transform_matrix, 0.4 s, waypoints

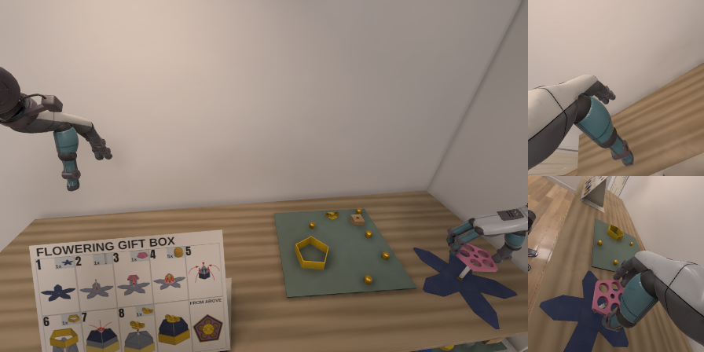R 539 -666 943, 2 -1 -100, 45 89 0, 79, tips 21 6 153, 34 111 155, 9 101 154. L 713 370 1197, 0 0 -100, -100 0 0, 119, tips 22 14 152, 30 -130 154, 6 -130 154. Base. Head -6 33. Camera 195 -10 1481, 83 -9 -55, -11 -99 0
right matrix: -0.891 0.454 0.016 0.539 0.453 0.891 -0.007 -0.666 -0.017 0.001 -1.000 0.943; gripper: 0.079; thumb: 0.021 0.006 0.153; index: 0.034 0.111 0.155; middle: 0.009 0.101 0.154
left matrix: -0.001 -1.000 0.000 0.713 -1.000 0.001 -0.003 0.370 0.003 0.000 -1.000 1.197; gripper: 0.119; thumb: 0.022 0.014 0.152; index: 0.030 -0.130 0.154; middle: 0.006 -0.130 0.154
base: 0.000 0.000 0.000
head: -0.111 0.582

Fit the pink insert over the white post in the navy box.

right matrix: -0.896 0.444 0.005 0.534 0.444 0.896 -0.010 -0.675 -0.009 -0.007 -1.000 0.937; gripper: 0.064; thumb: 0.022 0.022 0.153; index: 0.033 0.102 0.155; middle: 0.009 0.093 0.153
left matrix: 0.000 -1.000 -0.001 0.714 -1.000 0.000 -0.002 0.370 0.002 0.001 -1.000 1.197
